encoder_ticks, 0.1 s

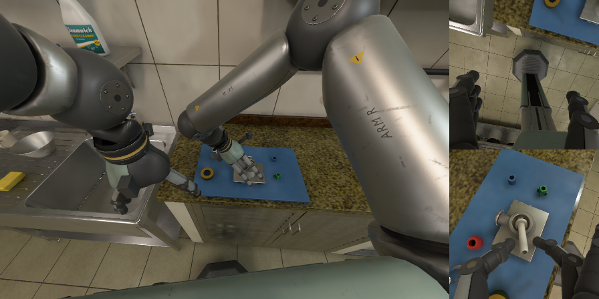R joints 124 -8 -132 102 -74 23 -14, 493 -119 129, 12 -52 -84, -95 -30 5, 26, tips 0 -23 145, 23 101 131, 0 21 146, -23 99 132. L joints 148 36 -100 142 -63 47 -66, 292 116 302, 0 0 -100, 0 -100 0, 126, tips 0 76 145, 23 -74 147, 0 -74 147, -23 -74 147. Torso joints 888. Base. Camera 134 -6 610, 67 -7 -74, -10 -99 0
3455,1962,549,3212,1202,2308,1884,26,0,-23,145,23,101,131,0,21,146,-23,99,132,3736,2453,905,3666,1329,2585,1296,126,0,76,145,23,-74,147,0,-74,147,-23,-74,147,888,0,0,2048

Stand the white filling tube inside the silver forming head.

3455,1962,549,3211,1203,2308,1883,25,0,-22,145,23,103,129,0,20,147,-23,103,129,3736,2453,905,3666,1329,2585,1296,126,0,76,145,23,-74,147,0,-74,147,-23,-74,147,888,0,0,2048
